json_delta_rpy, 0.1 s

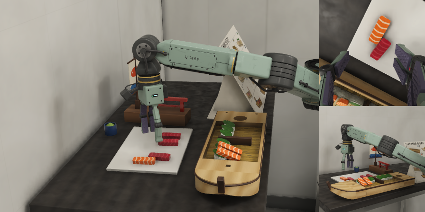R 718 345 106, -4 5 -100, 53 -85 -6, 80. Base. Camera 377 1584 652, 23 -91 -34, -97 -23 -5

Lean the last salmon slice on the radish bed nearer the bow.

{"arm": {"position": {"x": 4.9, "y": 1.2, "z": -5.4}, "rotation": {"roll": -0.6, "pitch": -0.3, "yaw": 10.7}}}
